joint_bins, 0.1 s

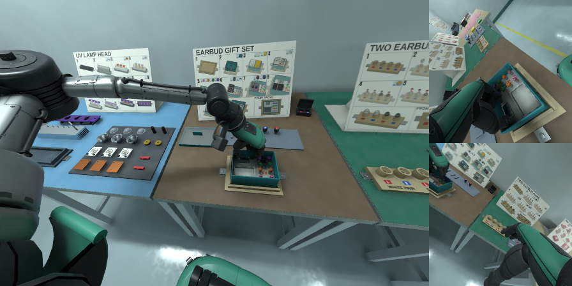R joints 92 135 -56 132 120 -68 -10, 302 -422 235, 0 0 -100, 98 21 0, 96, tips 15 -12 123, 21 106 124, 4 106 125, -13 107 122, -28 104 102. L joints 117 48 -112 116 94 -46 -15, 468 67 50, 10 15 -98, -22 97 12, 17, tips 15 -24 125, 15 -69 126, 7 -43 74, -10 -40 66, -22 -39 59. Torso joints 178. Base. Camera 171 32 422, 62 30 -72, 36 -93 -8

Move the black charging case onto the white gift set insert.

128 128 128 128 128 128 128 255 128 128 128 128 128 128 128 128 128 128 128 128 128 128 128 129 129 131 128 132 126 126 46 128 128 128 128 128 128 128 128 128 128 128 128 128 128 128 128 128 128 128
